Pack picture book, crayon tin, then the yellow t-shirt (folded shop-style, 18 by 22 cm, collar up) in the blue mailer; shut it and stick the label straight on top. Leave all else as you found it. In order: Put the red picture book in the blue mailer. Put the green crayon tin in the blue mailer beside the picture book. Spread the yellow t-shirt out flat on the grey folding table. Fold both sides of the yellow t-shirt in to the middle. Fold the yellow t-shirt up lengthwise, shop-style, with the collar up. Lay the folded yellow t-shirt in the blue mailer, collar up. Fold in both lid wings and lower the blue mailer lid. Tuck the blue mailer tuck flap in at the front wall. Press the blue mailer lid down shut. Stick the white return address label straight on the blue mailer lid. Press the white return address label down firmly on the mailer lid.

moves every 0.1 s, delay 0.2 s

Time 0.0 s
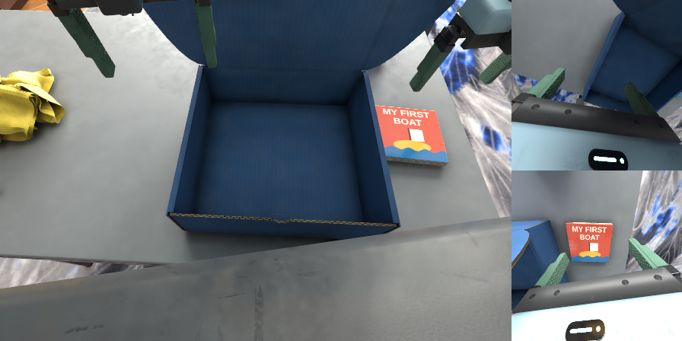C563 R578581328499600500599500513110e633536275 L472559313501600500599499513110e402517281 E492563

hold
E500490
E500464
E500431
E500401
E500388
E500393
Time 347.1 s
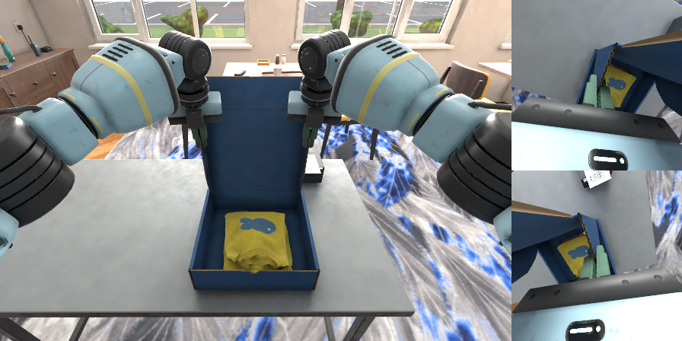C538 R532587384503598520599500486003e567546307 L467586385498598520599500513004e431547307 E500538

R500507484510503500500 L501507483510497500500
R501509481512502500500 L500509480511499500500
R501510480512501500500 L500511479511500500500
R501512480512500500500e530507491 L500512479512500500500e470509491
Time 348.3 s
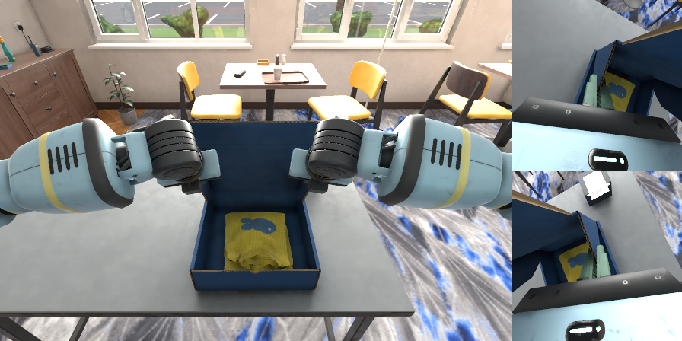C538 R531599363504577563598509483004e600558298 L468598364496577563598491516003e399560298 E500538

hold
hold
R501504498502501500500 L500504497502499500500
R501508495505501500500 L500508494505499500500
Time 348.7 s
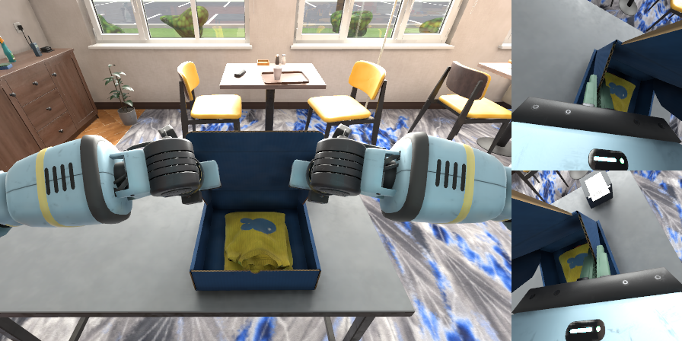C538 R531601362503574567598510484003e601559297 L468599362496574567598491516003e397562298 E500538

R501513492508501499500 L500512491508500500500
R501515490510501499500 L500515489510500500500
R501518489511501500500 L500518488512500500500e494514494
R501520489512501500500 L500520487512500500500e496515494
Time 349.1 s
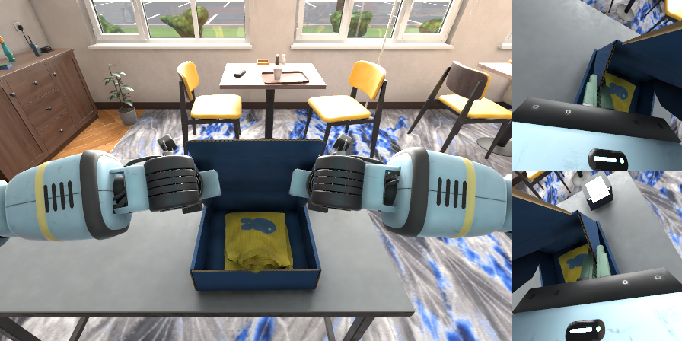C538 R531603359504569572598511484004e602562296 L468602360496569572598490515003e396565297 E500538

R501521489513500499500 L500521488512501500500e497518494
R501521490513499499500e501518496 L500521489513501501500e497520493
R502519492511499498500e500515496 L499519491512502501500e498518493
R502516494509499498500e499513496 L499516493510502501500
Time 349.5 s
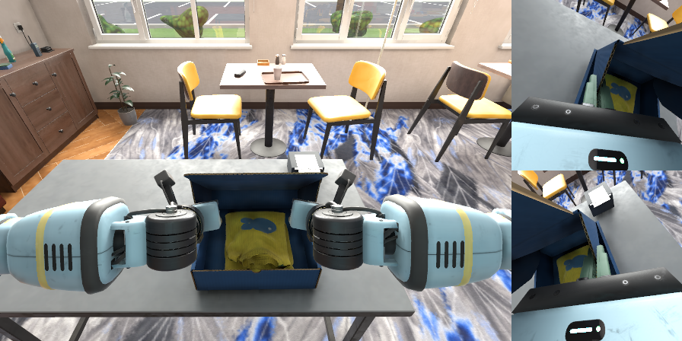C538 R531610355504557582598513486004e604570294 L468609355496557582598488513004e394572294 E500538

R501514495507499498500 L499514494507502502500
R501510496505499498500 L500510495504501501500
L500504498502501500500
L500501499
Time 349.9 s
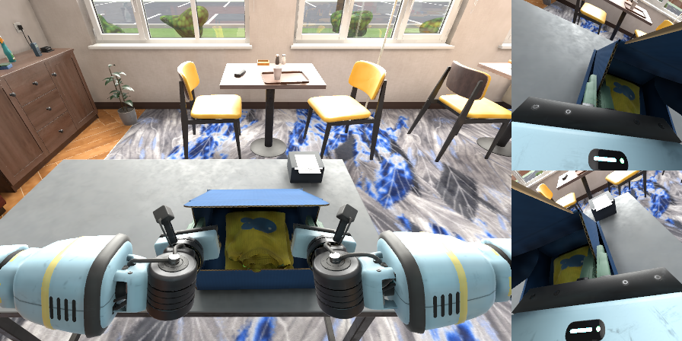C538 R532619350503541591599512492004e604576292 L467617351497541591599489508004e394578291 E500538

hold
hold
E500506
E500521
E500534
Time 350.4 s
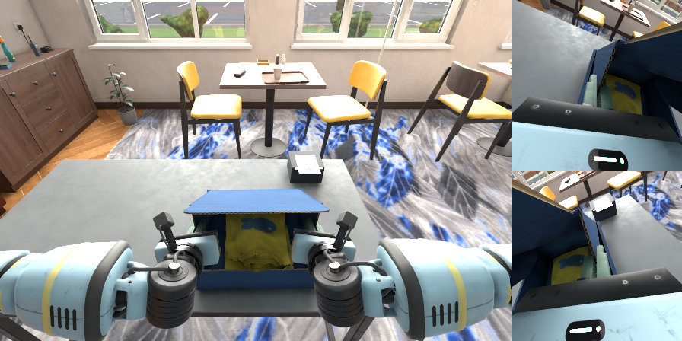C538 R532620350502539592599512492003e604577292 L467618350497539592599489508004e394579291 E500538

E500532
hold
hold
hold
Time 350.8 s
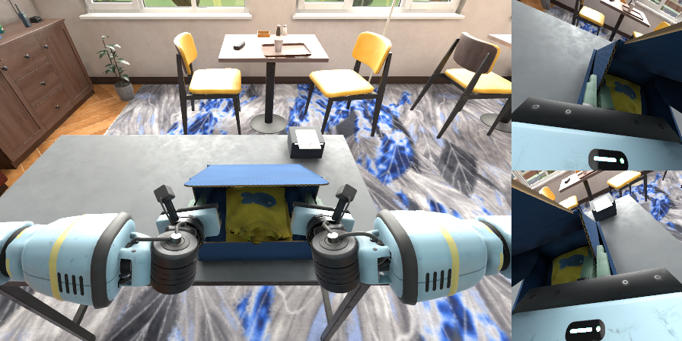C544 R532618350502539592599512492003e604575292 L467616351497539592599489508004e394577291 E500544

hold
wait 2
R500501500499501500513
hold
hold
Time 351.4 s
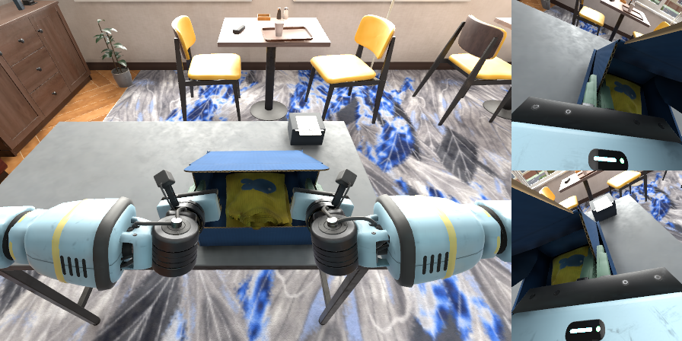C546 R532617351502539592599512492003e604575292 L467616351497539592599489508004e394577292 E500546

R499500500500500500500
R499500500500500500495
R500499497500499499500
R501497492500498498513
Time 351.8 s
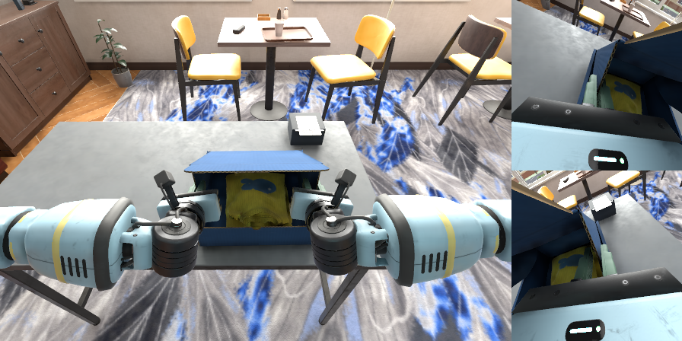C546 R532617351503539592599511492017e604575292 L467616351497539592599489508004e394577291 E500546

R502494485500497496500
R503491478500497494510
R505489475500497494500e508492498
R507489476500496494500e509490497
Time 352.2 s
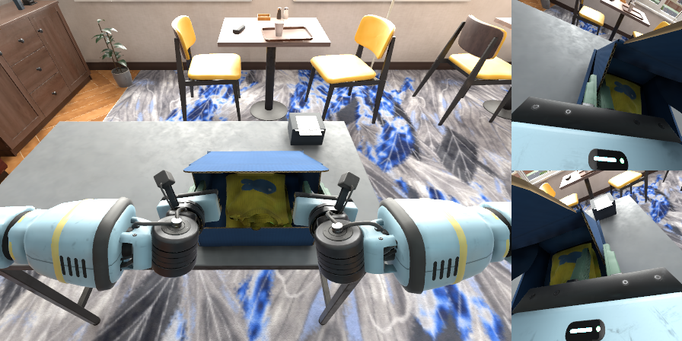C546 R532615346502539592600507495031e606574292 L467616351497539592599489508004e394577291 E500546

R512490484500497496500
R519492493500499498503
R522496499
R520498500
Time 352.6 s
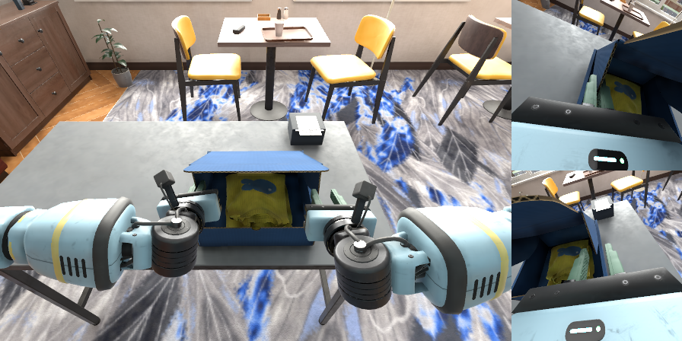C546 R537611337500539592600500500035e610571290 L467616351497539592599489508004e394577292 E500546

R515498501500496501500e521490484
R510497501500489502500e526485479
R508495501500485503500
R507495500501484502500
